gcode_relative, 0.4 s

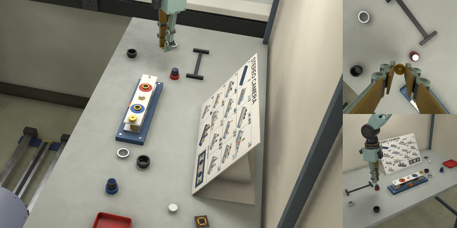R 670 571 938, 1 2 -100, 68 -74 0, 25. Base. Camera 889 -829 1851, -9 74 -67, 98 19 8

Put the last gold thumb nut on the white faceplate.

G91 G1 X-16.4 Y-78.4 Z-2.4 A0.2 B0.0 C15.2 S0.2
